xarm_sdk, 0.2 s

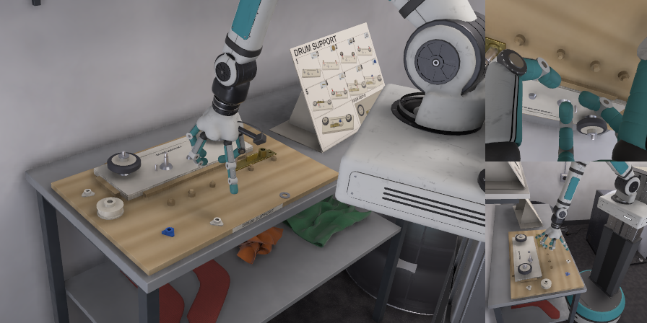R 525 -130 93, 21 -6 -98, 81 56 14, 31, tips 0 -23 133, 113 -36 129, 14 19 133, -14 19 133, -105 -34 136. Base. Camera 43 900 748, 32 -81 -50, -91 -40 7
arm.set_servo_cartesian([525.3, -130.4, 92.9, 171.5, 9.5, 123.1])
arm.set_gripper_position(165)
arm.move_thumb(0.0, -23.1, 132.8)
arm.move_index(112.8, -36.4, 129.2)
arm.move_middle(13.9, 18.9, 132.8)
arm.move_ring(-13.8, 18.9, 132.6)
arm.move_little(-104.6, -33.8, 136.4)
base.move(0.0, 0.0, 0.0)

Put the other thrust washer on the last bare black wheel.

arm.set_servo_cartesian([474.5, -144.6, 86.3, 171.0, 12.0, 122.5])
arm.set_gripper_position(163)
arm.move_thumb(0.0, -22.4, 132.7)
arm.move_index(113.0, -36.4, 129.5)
arm.move_middle(13.9, 19.0, 132.7)
arm.move_ring(-14.4, 19.0, 132.7)
arm.move_little(-109.0, -35.8, 132.2)
